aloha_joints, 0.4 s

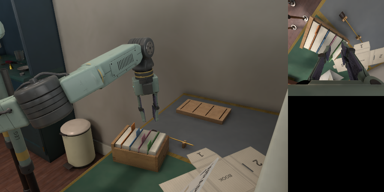R joints -24 110 -87 83 -76 96 -41, 458 524 158, 9 2 -100, 50 86 6, 31. Torso joints 619. Base. Camera 1014 49 568, -70 58 -41, 65 76 -5
[-0.423, 1.916, -1.522, 1.455, -1.327, 1.669, -0.721, 0.26, 0.619, 0.000, 0.000, 0.000]

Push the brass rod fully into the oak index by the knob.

[-0.529, 1.901, -1.549, 1.428, -1.390, 1.661, -0.955, 0.26, 0.619, 0.000, 0.000, 0.000]
